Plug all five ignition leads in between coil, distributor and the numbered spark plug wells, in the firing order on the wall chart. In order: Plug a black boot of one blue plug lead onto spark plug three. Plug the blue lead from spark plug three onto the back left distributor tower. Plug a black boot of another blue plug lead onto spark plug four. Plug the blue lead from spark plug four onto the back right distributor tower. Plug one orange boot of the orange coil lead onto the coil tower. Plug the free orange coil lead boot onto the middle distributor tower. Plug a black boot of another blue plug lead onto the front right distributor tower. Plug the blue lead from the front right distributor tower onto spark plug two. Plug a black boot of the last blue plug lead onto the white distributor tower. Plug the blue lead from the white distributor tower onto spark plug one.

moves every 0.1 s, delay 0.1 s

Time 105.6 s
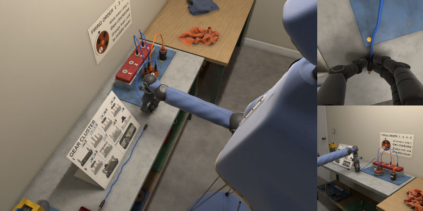C553 R485832495496600504571500571013t500482677i515517678m485518678e602784435

Rt500501500i500499500m500501500
Rt500510496i500493497m500493498
Rt500519491i500486494m500485495
Rt500525487i500480491m500480492
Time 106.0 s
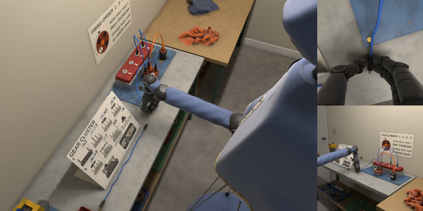C553 R485832495496600504571500571010t500484677i515515678m485517678e602784435

Rt500525487i500480491m500480492
hold
hold
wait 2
R500496498
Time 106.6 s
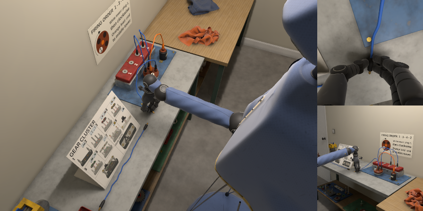C553 R486832495496600504571500571008t500485676i515515678m485517677e602784435

R500492499
R499486502502500502500
R497480506504501504500
R493475513507502507500
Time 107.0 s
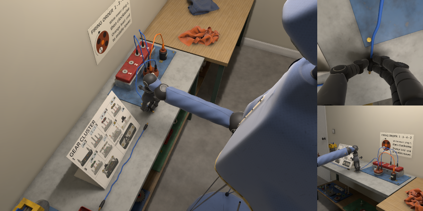C553 R485828496494600506571500571008t500485676i515515678m485516677e604784437

R489473520511503509500
R485473528515505512500
R483474534517507515500
R481474536518509515500
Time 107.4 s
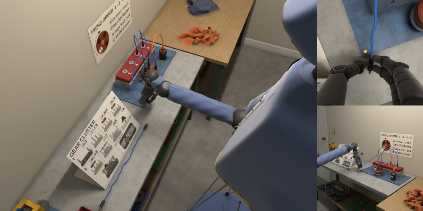C553 R480818506481596523575499566008t500485676i515515678m485517677e609783445

R479474536519510514500
R478474537519511513500
R477475537519512512500
R476475537519512511500e488466563
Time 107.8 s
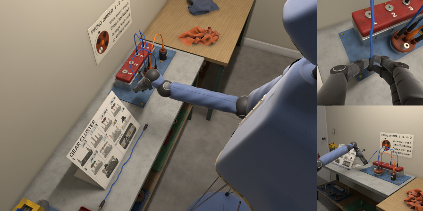C553 R472809521471583547583498556008t500485676i515515678m485517677e612779461

R475476537519512510500e477462556
R475479537519511509500e467464542
R475482538519511508500e459468528
R479487540521511507500e456474514
